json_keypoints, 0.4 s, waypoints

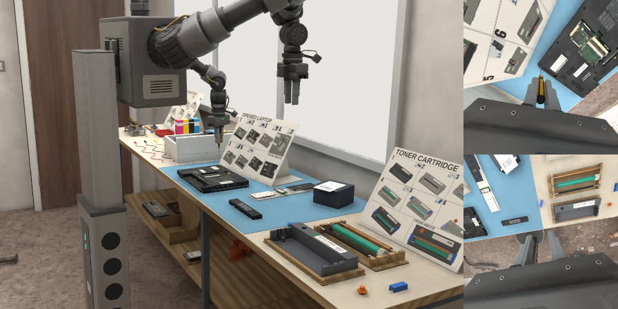R 448 -291 1242, 0 0 -100, 0 -100 0, 30. L 568 453 955, 0 0 -100, -93 -36 0, 14. Base. Camera -498 -1609 1457, 47 85 -24, 88 -48 0
{"right": {"points": [448.2, -290.8, 1361.9, 448.5, -265.9, 1241.9, 448.3, -315.8, 1241.9]}, "left": {"points": [567.1, 453.9, 1075.4, 552.0, 447.5, 955.4, 583.3, 459.4, 955.5]}, "base": [0.0, 0.0, 0.000]}

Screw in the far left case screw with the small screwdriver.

{"right": {"points": [449.1, -290.5, 1361.5, 449.4, -265.7, 1241.5, 449.1, -315.6, 1241.6]}, "left": {"points": [567.7, 453.4, 1072.2, 557.9, 451.3, 952.2, 577.4, 455.6, 952.2]}}
